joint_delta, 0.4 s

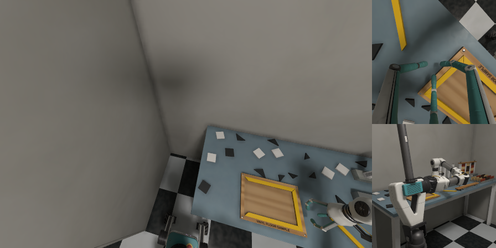R joints 121 98 -87 94 -96 108 74, 419 -607 49, 0 -8 -100, -17 98 -8, 39, tips 0 -26 200, 22 13 200, -23 13 200. Torso joints 161. Base. Camera 277 6 861, 54 13 -83, 23 -97 -1

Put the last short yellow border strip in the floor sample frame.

R464512546282470487019499t500500500i500500500m500500500 B500500500
